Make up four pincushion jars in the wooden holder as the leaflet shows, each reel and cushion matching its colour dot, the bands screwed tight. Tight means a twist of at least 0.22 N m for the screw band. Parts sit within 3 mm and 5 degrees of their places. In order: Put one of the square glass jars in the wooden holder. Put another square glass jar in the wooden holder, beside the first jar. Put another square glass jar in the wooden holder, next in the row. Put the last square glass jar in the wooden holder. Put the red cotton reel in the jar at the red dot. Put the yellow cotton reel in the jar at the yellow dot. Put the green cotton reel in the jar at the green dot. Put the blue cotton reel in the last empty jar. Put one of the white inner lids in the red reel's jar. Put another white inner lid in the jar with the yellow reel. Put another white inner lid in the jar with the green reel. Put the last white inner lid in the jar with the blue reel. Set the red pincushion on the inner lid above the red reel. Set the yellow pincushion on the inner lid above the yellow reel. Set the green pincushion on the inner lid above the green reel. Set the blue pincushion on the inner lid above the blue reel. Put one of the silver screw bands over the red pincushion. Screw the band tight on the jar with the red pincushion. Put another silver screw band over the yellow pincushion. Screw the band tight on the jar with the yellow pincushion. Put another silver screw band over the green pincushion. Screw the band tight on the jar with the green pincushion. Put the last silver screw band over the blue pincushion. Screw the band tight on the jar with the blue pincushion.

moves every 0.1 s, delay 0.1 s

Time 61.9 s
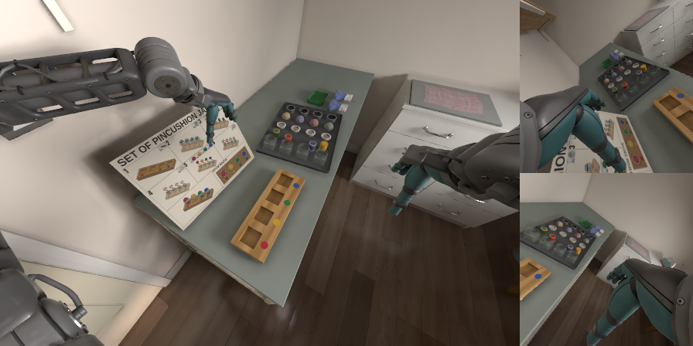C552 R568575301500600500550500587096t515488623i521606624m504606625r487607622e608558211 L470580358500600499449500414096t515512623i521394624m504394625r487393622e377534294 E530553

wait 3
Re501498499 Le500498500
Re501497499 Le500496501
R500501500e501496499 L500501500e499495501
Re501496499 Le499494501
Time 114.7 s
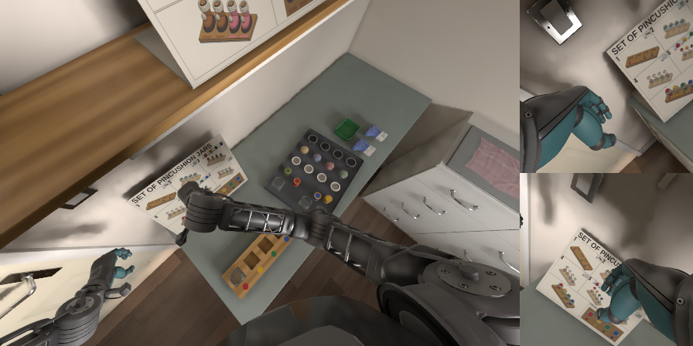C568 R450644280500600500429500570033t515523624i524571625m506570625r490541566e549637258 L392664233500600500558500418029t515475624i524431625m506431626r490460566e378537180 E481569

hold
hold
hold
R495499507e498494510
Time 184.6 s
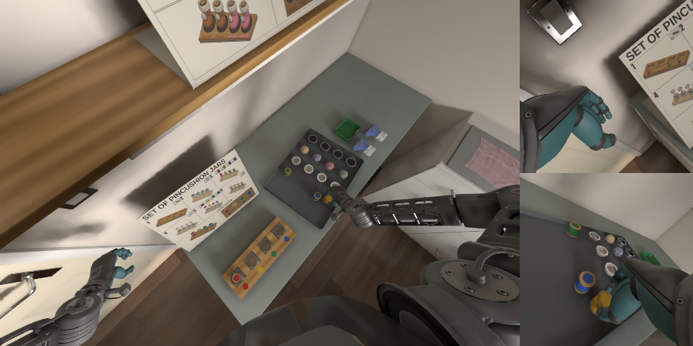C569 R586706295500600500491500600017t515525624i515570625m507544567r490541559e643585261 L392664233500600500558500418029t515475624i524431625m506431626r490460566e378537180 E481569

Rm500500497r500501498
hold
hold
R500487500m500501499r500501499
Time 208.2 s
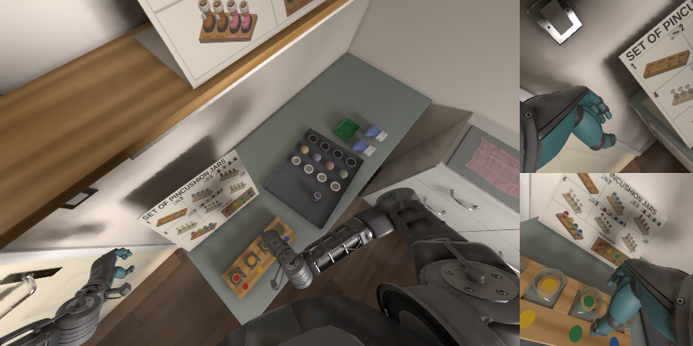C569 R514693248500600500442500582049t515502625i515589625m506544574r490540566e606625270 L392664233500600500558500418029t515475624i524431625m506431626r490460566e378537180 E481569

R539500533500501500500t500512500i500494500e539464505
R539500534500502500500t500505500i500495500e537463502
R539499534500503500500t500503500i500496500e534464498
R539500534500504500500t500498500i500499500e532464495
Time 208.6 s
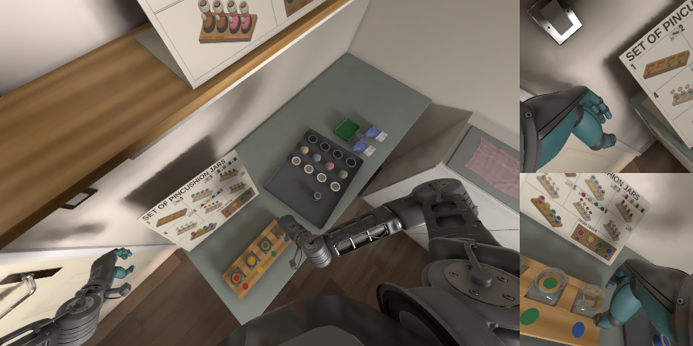C568 R530693262500600500444500583034t515513625i515580625m506544574r490540566e622610272 L392664233500600500558500418029t515475624i524431625m506431626r490460566e378537180 E481569

R539500534500504500500t500505499i500495499m500500499e528466492
R539500533500504500500t500503500i500499500m500499500e526466491
R540500534500504500500t500504500i500495500e522468490
R540500534500504500500t500500501i500501500m500500501
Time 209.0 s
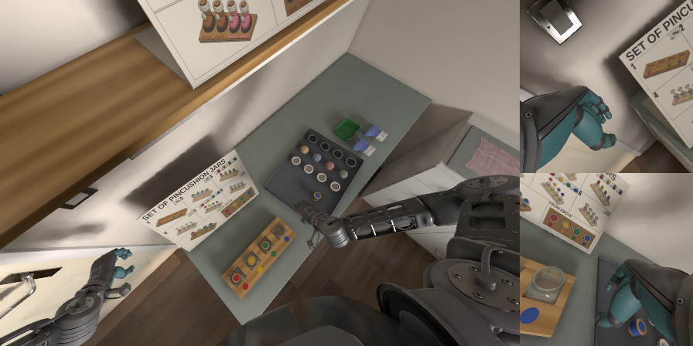C569 R548693277500600500449500586029t515516624i515577625m506543574r490540566e634595269 L392664233500600500558500418029t515475624i524431625m506431626r490460566e378537180 E481569

R539500534500505500500t500499500i500501500
R539501533500505500500t500499500
R536502531500504500500
R532504527500503500500
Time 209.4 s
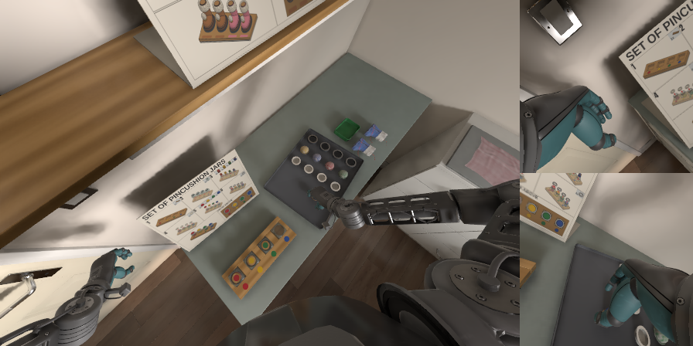C569 R565693292500600500455500589030t515516625i515577625m506544575r490540566e642583264 L392664233500600500558500418029t515475624i524431625m506431626r490460566e378537180 E481569

R523505520501502500500
R515506512
R506505505500501500500
R501502502
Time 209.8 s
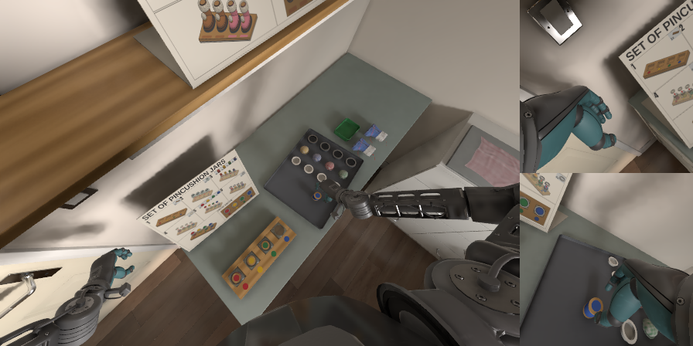C568 R574696299500600500457500590030t515516625i515577625m506544575r490540566e644580261 L392664233500600500558500418029t515475624i524431625m506431626r490460566e378537180 E481569

hold
hold
hold
R500507500
R500515500
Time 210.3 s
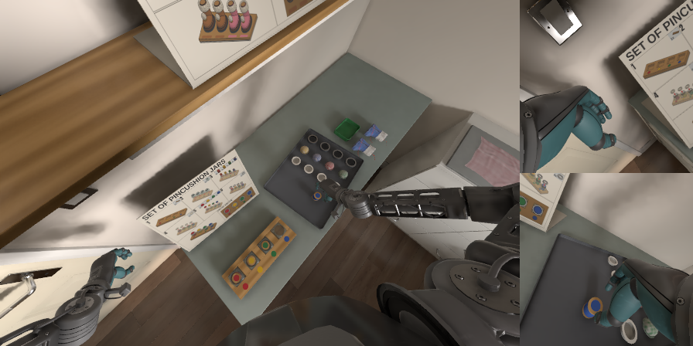C569 R574696299500600500458500591030t515516625i515577625m506544575r490540566e643580262 L392664233500600500558500418029t515475624i524431625m506431626r490460566e378537180 E481569

R499518500
R500518500
R500515500
R500510500
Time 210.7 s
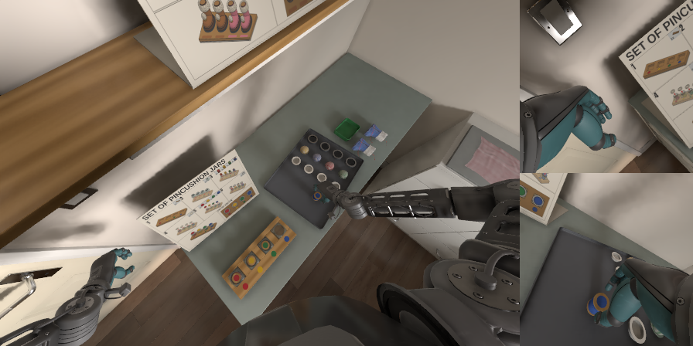C569 R574704299500600500458500591030t515516625i515577625m506544575r490540566e641585264 L392664233500600500558500418029t515475624i524431625m506431626r490460566e378537180 E481569

R500505500
hold
hold
Rt500506500i500495500
hold
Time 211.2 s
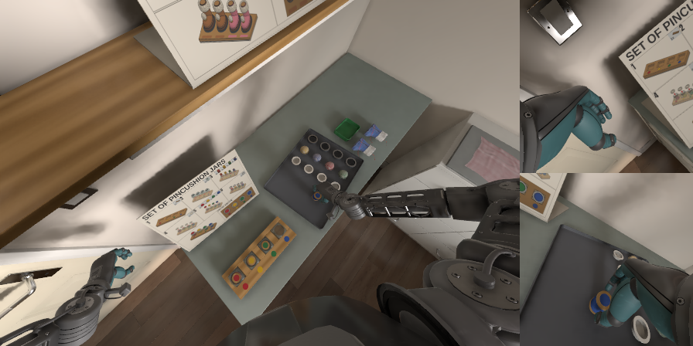C569 R574706299500600500458500591030t515516625i515577625m506544575r490540566e640587264 L392664233500600500558500418029t515475624i524431625m506431626r490460566e378537180 E481569

Rt500506500i500495500
Rt500505500i500495500
Rt500505500
Rt500505500i500495500
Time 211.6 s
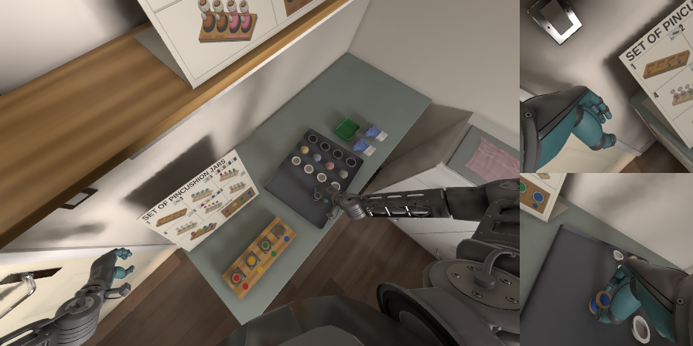C569 R574706299500600500458500591020t515522625i515572625m506544575r490540566e640587264 L392664233500600500558500418029t515475624i524431625m506431626r490460566e378537180 E481569

Rt500505499i500496499m500500499
Rt501509498i501490498m500500497r500500497
Rt501514496i502486496m500500497
Rm500500497r500500497
Rt501515496i502485496m500500497r500500497
